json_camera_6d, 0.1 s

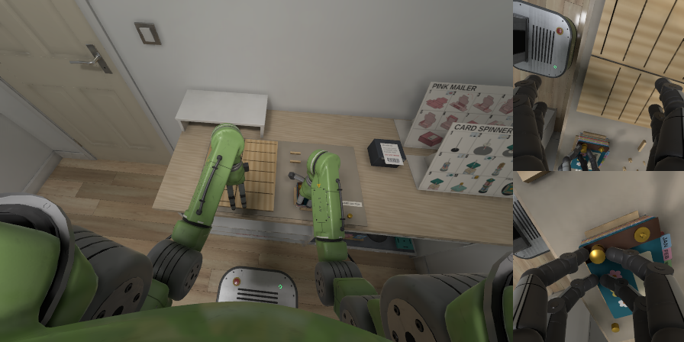R 195 111 805, 0 52 86, 45 -77 46, 18, tips 18 -18 146, 18 16 146, -18 9 146, -18 -8 146. L -72 55 720, 0 51 86, -16 -85 51, 126, tips 18 74 147, 18 -75 147, -18 -74 147, -18 74 147. Base. Camera 813, 0 -52 -86
{"right": {"position": [0.195, 0.111, 0.805], "rotation": [-0.895, -0.382, 0.231, 0.447, -0.766, 0.463], "gripper": 0.018, "thumb": [0.018, -0.018, 0.146], "index": [0.018, 0.016, 0.146], "middle": [-0.018, 0.009, 0.146], "ring": [-0.018, -0.008, 0.146]}, "left": {"position": [-0.072, 0.055, 0.720], "rotation": [-0.987, 0.139, -0.081, -0.161, -0.846, 0.508], "gripper": 0.126, "thumb": [0.018, 0.074, 0.147], "index": [0.018, -0.075, 0.147], "middle": [-0.018, -0.074, 0.147], "ring": [-0.018, 0.074, 0.147]}, "base": [0.000, 0.000, 0.000]}

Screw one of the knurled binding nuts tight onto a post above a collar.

{"right": {"position": [0.197, 0.104, 0.809], "rotation": [-0.998, 0.050, -0.029, -0.058, -0.854, 0.517], "gripper": 0.023, "thumb": [0.018, -0.020, 0.146], "index": [0.018, 0.019, 0.146], "middle": [-0.018, 0.014, 0.146], "ring": [-0.018, -0.013, 0.146]}, "left": {"position": [-0.072, 0.055, 0.720], "rotation": [-0.987, 0.139, -0.080, -0.161, -0.847, 0.506], "gripper": 0.126, "thumb": [0.018, 0.074, 0.147], "index": [0.018, -0.074, 0.147], "middle": [-0.018, -0.074, 0.147], "ring": [-0.018, 0.074, 0.147]}, "base": [0.000, 0.000, 0.000]}
